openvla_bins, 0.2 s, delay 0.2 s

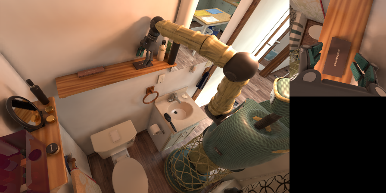R -14 -250 917, -37 68 63, -46 -73 51, 92. Camera 1720, 10 -62 -78

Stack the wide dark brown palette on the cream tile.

124 133 132 128 128 128 208
